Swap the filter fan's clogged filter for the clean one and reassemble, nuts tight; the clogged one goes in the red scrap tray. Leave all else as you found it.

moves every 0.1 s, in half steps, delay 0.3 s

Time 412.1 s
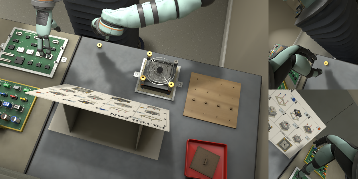C567 R434674364500600500475500403081t513490603i518589604m503590605e391581417 L467705393502600499576498435028t513481605i520440605m506440605e550648392

L495562507498444504500e512568561
L498532504498468501500e505538537
L498510504
hold
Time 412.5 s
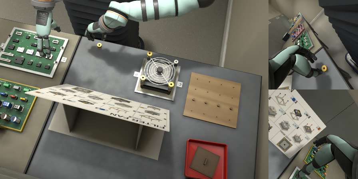C567 R434674364500600500475500403081t513490603i518589604m503590605e391581417 L462722399500600500600500497028t513481605i520440605m506440605e555665407

hold
hold
hold
hold
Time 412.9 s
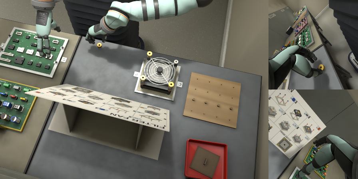C567 R434674364500600500475500403081t513490603i518589604m503590605e391581417 L461724399500600500600500502028t513481605i520440605m506440605e555667409

L500498500
hold
hold
hold
L498514504
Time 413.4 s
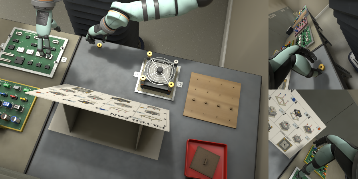C567 R434674364500600500475500403081t513490603i518589604m503590605e391581417 L462724399500600500600500502028t513481605i520440605m506440605e556667409

L497532503
L498532501
L500524503
hold
L500502503
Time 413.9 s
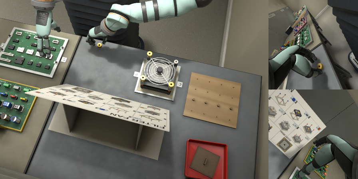C567 R434674364500600500475500403081t513490603i518589604m503590605e391581417 L461728399500600500600500502028t513481605i520440605m506440605e555669410

hold
Lt500493500i500505500m500505500
L498496501
Li500506500m500505500
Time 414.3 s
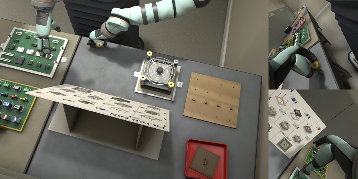C567 R434674364500600500475500403081t513490603i518589604m503590605e391581417 L462731399500600500600500502028t513481605i520440605m506440605e554670411

Lt500494500i500506500m500505500
Lt500494499i500506499m500505500
Lt500498499i500502499m500501500
Lt500494498i500502499m500501499
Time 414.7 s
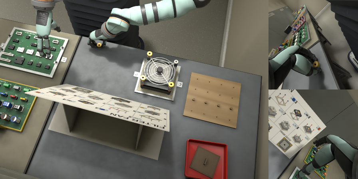C567 R434674364500600500475500403081t513490603i518589604m503590605e391581417 L462731399500600500600500502018t513475605i520445606m506445605e554670410

hold
hold
hold
L497466503500490500500
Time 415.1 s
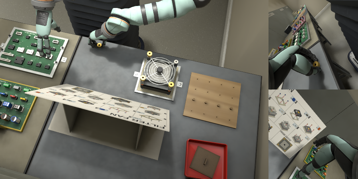C567 R434674364500600500475500403081t513490603i518589604m503590605e391581417 L462731399500600500600500502015t513475605i520447605m506446605e554670410

L498434504500476500500
L500408503500446500500
L506396500499414498500
L526408491499398498500
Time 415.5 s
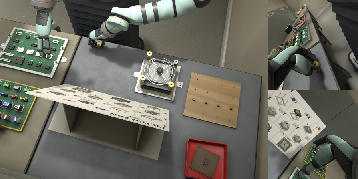C567 R434674364500600500475500403081t513490603i518589604m503590605e391582417 L461729399500600500600500505015t513474605i520447605m506446605e555669411

L553434479498394501500e494546558
L581464469498394501500
L603488461499394498500t502495499i499503499m499502499
L613498457499392498500
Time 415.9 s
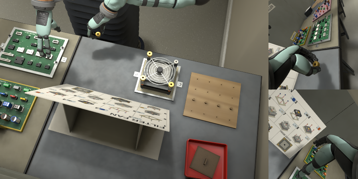C567 R434674364500600500475500403081t513490603i518589604m503590605e391581417 L464709398501600500581499558015t512474605i520447605m506446605e556674417

L616502458499392498500
L616502458500394497500e451550572
L613502457499394496500e424554562
L613502457499394496500e397554545
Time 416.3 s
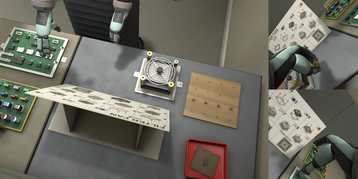C567 R434674364500600500475500403081t513490603i518589604m503590605e391582417 L485704389499600500514500599015t513474605i520447605m505446605e557683434

L615500456500394497500e373546520
L614502459500394497500
L608504464502398496500
L588502471502416496500
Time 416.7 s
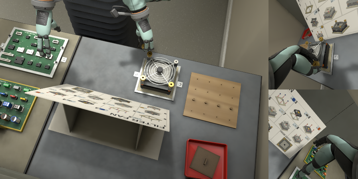C567 R434674364500600500475500403081t513490603i518589604m503590605e391582417 L511705379499600500438499579015t514474605i520447605m505446605e542694447

L563500478500438497500t499496499e442490447
L534500490500466497500e467492470
Le489498491
hold
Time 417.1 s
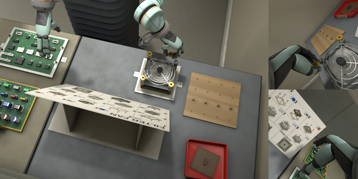C567 R433674364500600500475500403081t513490603i518589604m503590605e391582417 L534706371499600501401499517014t514473605i520447605m505446605e518697440

hold
L498496501
hold
hold
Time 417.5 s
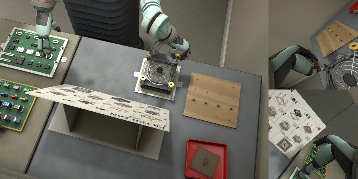C567 R434674364500600500475500403081t513490603i518589604m503590605e391581417 L539706369500600501400500502015t513473605i520447605m505446605e514696436

L499496498
hold
hold
hold
